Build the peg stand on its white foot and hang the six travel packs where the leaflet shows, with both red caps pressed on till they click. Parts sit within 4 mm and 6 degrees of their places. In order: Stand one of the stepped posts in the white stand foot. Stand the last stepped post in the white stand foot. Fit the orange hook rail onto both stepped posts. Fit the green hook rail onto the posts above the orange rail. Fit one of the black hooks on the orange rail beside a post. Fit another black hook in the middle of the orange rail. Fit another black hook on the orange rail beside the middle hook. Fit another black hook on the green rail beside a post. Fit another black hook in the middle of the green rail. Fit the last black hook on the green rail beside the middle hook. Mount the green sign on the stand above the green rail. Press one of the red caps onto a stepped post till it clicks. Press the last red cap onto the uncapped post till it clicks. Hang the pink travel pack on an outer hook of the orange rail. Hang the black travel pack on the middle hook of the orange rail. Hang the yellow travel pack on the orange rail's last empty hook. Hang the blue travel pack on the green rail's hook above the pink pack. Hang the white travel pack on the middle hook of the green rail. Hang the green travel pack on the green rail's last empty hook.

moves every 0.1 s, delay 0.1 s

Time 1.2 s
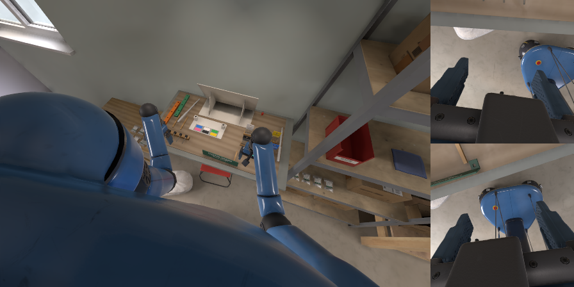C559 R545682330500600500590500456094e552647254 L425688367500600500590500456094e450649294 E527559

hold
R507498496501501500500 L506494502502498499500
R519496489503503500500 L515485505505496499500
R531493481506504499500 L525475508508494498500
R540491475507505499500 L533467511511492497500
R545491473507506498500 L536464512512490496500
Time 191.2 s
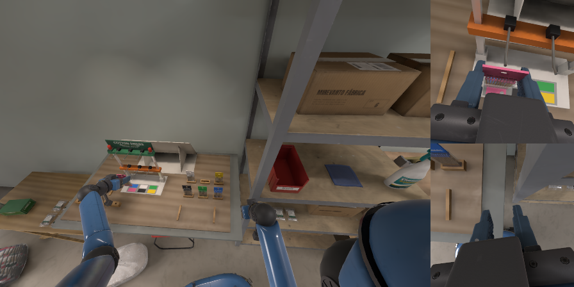C544 R539687330493588548599499516031e556655226 L368691375506564577600500492049e415645269 E488544

L501502513
L501503513
L501503512
L501503509
L500501505
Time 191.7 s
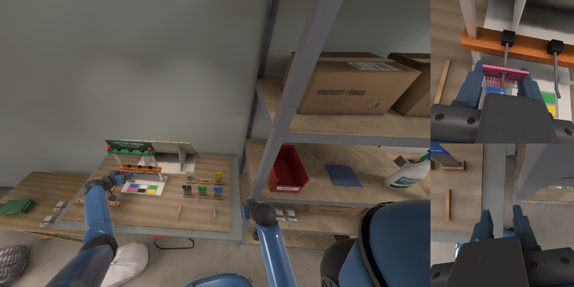C544 R539687330493588548599499516031e556655225 L369692382506564577600500492049e413640274 E488544

hold
hold
hold
L500500499500500500510
L500500500500500500505
hold
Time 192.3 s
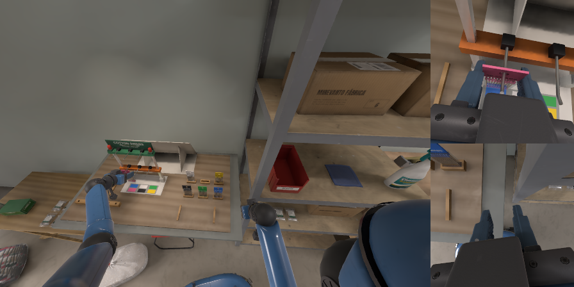C544 R539687330493588547599499516031e556655225 L369693383506564577600500492049e412639276 E488544

hold
hold
hold
hold
hold
L499491489
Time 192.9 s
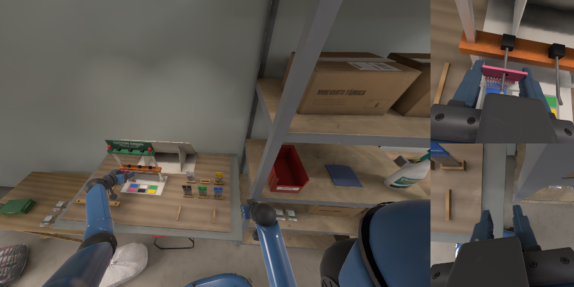C544 R539687330493588547599499516031e556655225 L369693384506564577600500492054e412639276 E488544

L500482477499500500500
L505479467496501498500
L514480462494502497503
L528489466494502497500
L542499474496501498506
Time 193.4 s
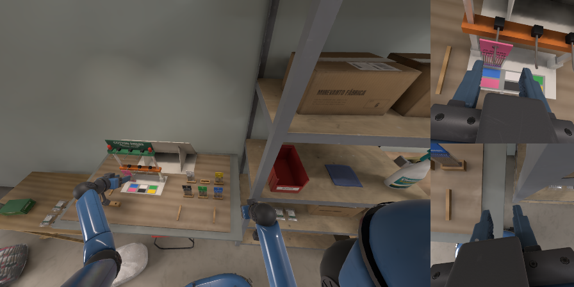C544 R539687330493588548599499516031e556655226 L373684369508568572600497491054e417647266 E488544

L551505483499500500500
L554507488502500501509
L555507490503499501500
L554506490503499501511
L553506490503499501500
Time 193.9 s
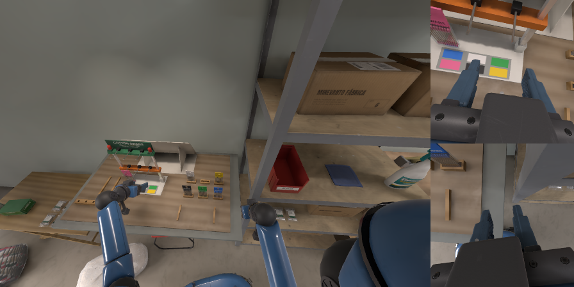C544 R539687330493588547599499516031e556655225 L401687361507568573600498492065e434656250 E488544

L553506491503500500500
L553505491503500500500
L553505491502500501503
L554505491
L554503491501500500500
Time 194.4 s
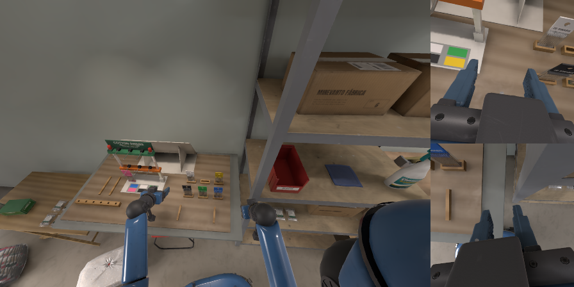C544 R539687330493588547599499516031e556655225 L430690356505565576600500493068e445659235 E488544

L553503492
L551503493
L542502494
L531501495500500500500
L516501497
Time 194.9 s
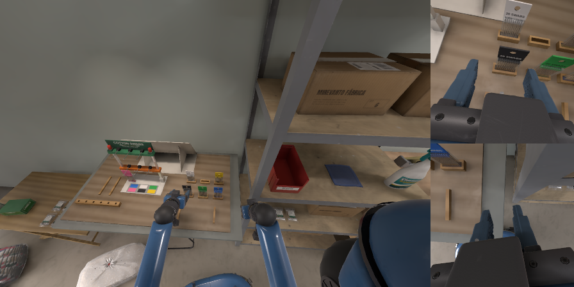C544 R539687330493588547599499516031e556655225 L456691352504564576600501494068e446659228 E488544

L505500499
L500500500500500499500
hold
L500502502
L501509510
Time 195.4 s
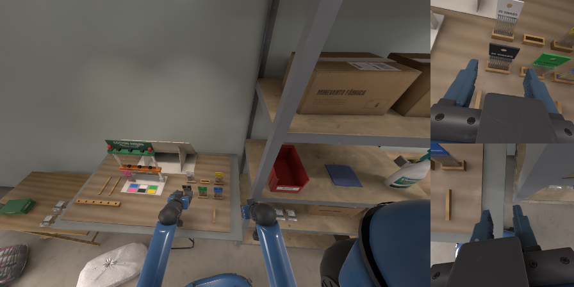C544 R539687330493588547599499516031e556655225 L459691352504564576600500494068e446659228 E488544

L501516520
L501520524
L502520524
L502516519
L501510513
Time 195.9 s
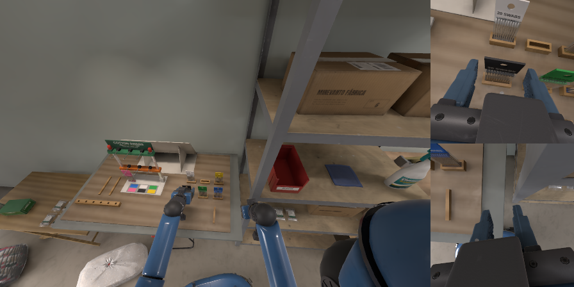C544 R539687330493588547599499516031e556655225 L460701363505564576600500494068e447659237 E488544

L500505506
hold
hold
L500499499500500500460
L500500500500500500460
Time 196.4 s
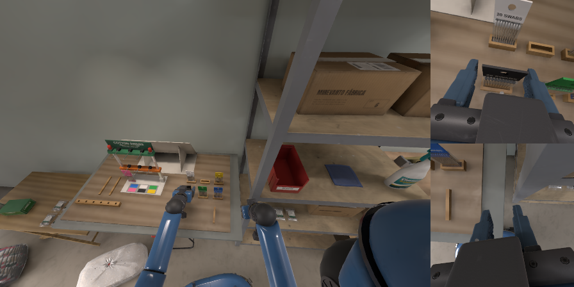C544 R539687330493588548599499516031e556655225 L460703365504564576600500494068e448659241 E488544

L500500500500500500460
L500500500500500500460
L500500500500500500460
L500499500500500500490
L500499500500500500490
L500500500500500500490
hold
